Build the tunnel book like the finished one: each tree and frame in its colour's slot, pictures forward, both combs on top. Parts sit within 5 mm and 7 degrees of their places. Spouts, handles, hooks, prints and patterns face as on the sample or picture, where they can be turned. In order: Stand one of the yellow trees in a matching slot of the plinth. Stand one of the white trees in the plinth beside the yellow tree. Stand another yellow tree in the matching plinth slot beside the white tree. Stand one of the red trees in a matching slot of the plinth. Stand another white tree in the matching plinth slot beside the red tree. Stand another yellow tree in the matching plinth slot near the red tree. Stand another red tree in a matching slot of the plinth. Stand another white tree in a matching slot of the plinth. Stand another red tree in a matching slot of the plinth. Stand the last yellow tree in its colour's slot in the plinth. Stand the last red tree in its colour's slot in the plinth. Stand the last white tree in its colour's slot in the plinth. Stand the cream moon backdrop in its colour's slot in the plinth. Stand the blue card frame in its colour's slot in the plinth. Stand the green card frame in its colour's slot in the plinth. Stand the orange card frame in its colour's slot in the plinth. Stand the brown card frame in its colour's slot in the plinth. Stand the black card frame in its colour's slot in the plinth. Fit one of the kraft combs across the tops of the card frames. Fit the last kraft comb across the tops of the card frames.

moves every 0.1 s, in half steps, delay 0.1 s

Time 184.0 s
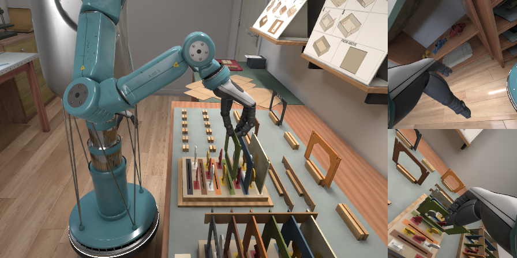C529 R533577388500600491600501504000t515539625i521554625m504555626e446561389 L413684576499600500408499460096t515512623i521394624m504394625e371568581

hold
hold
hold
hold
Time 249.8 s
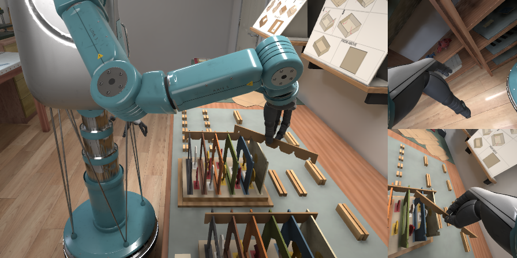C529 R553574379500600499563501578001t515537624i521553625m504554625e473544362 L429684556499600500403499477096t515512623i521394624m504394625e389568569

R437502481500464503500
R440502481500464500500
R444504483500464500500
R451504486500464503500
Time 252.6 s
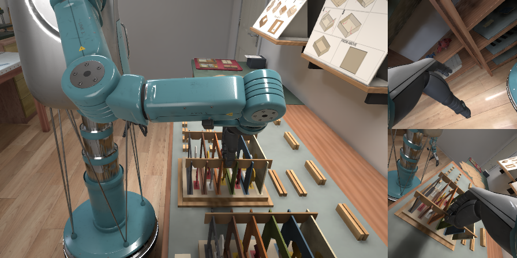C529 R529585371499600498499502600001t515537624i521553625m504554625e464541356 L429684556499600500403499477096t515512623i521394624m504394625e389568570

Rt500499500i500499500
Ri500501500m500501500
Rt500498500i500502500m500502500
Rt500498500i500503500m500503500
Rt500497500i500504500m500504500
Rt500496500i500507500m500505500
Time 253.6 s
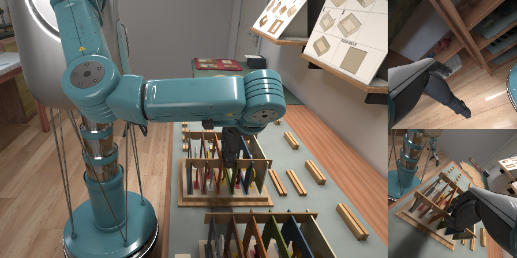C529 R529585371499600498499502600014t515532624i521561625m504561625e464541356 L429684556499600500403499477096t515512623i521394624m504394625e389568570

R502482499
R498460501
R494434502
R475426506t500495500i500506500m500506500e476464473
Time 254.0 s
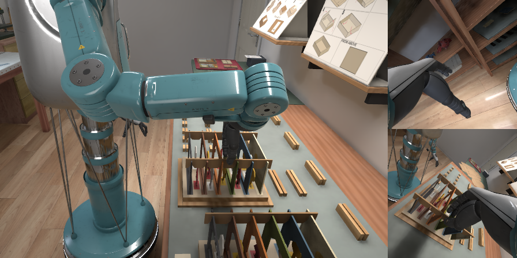C529 R529581371499600498499502600014t515532624i521561625m504561626e464539355 L430684556499600500403499477096t515512623i521394624m504394625e389568570

R443436513t500489500i500511500m500511500e447470467
R417456522t500487500i500513500m500513500e423490471
R404472527e415514484
R403484525e414520493
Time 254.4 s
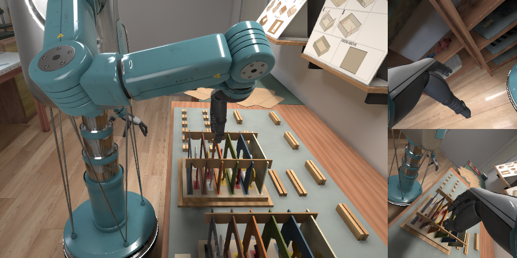C529 R518568374499600497499503600032t515523624i521571625m504571626e454534349 L430684556499600500403499477096t515512623i521394624m504394625e389568569

R407488522e418512495
R426490516e433506499
R449494512e456502500
R473496507e474496499
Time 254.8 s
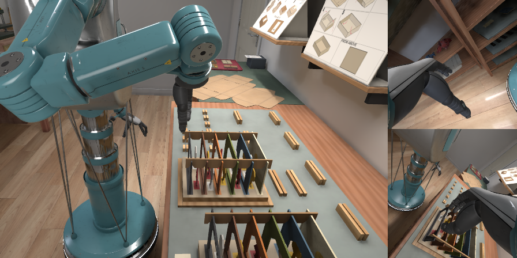C529 R499565378499600497499503600041t515518624i521575625m504575626e437537348 L429684556499600500403499477096t515512623i521394624m504394625e389568569

hold
R498500501
hold
hold
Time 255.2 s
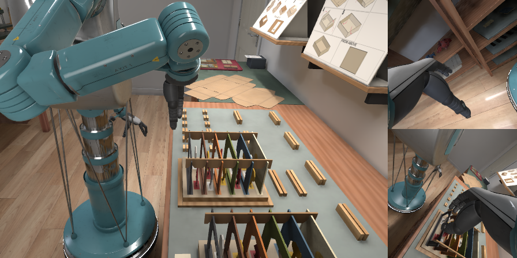C529 R496564379499600498499502600042t515518624i521575625m504575626e434537348 L429684556499600500403499477096t515512623i521394624m504394625e389568569

hold
hold
hold
hold
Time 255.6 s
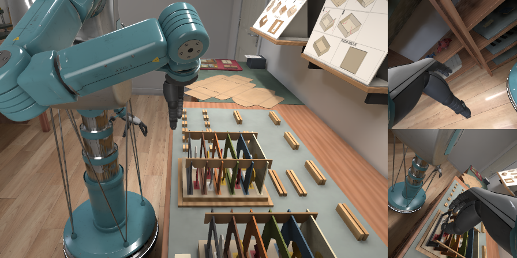C529 R496564379499600498499502600042t515518624i521575625m504575626e434537348 L430684556499600500403499477096t515512623i521394624m504394625e389568569

hold
hold
hold
hold
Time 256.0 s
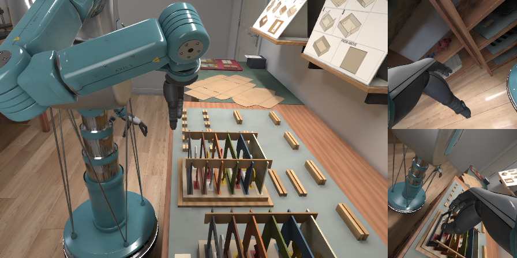C529 R496564379499600498499502600042t515518624i521575625m504575626e434537348 L430684556499600500403499477096t515512623i521394624m504394625e389568569

done
